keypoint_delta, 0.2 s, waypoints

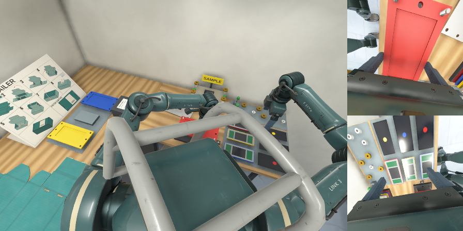R 439 603 491, 2 100 1, -30 1 -95, 110. L 161 728 505, 0 100 0, 32 0 95, 108. Base. Camera 1654, 2 77 63, 100 -2 0

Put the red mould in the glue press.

R500500500 L500513500496500492504500508 B500500500
